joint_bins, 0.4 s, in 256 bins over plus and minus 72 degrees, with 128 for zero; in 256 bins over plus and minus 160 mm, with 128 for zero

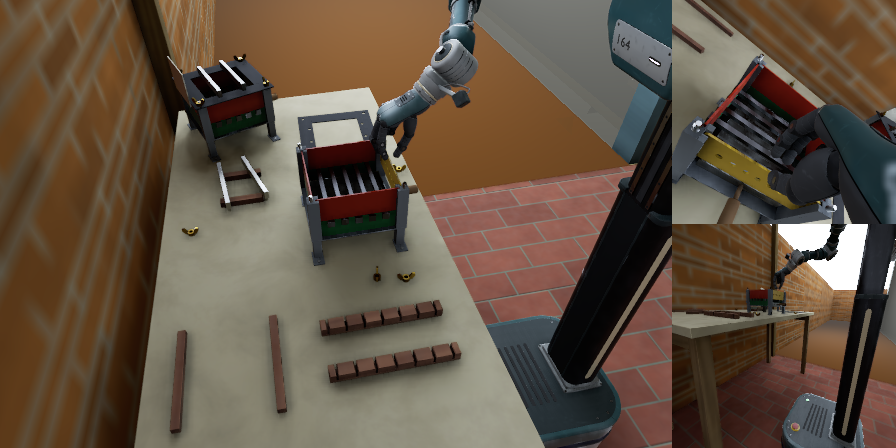R joints 51 70 -89 130 9 -59 85, 440 -196 990, 13 1 -99, 99 1 13, 13, tips 15 33 125, 24 61 125, 6 61 125, -10 40 66, -21 39 59. Torso joints 861. Base. Camera 686 648 1594, -10 -72 -68, -98 18 -4

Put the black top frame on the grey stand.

128 128 128 128 128 128 128 140 127 107 129 128 151 130 128 145 130 127 132 150 129 127 141 128 128 128 128
